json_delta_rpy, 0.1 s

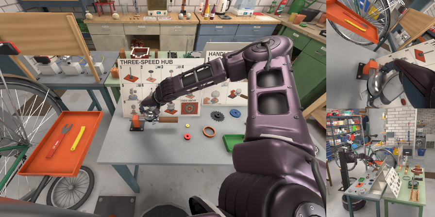R 493 -154 99, -1 0 -100, 86 51 -1, 67, tips 13 0 104, 20 79 106, 5 79 106, -8 34 55, -18 33 50. Base. Head -27 47. Camera 122 -38 553, 61 -31 -73, -45 -89 0

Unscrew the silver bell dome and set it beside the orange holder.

{"arm": {"position": {"x": -0.2, "y": -0.3, "z": 0.7}, "rotation": {"roll": -0.1, "pitch": 0.1, "yaw": -10.9}, "grip": 0.82}}
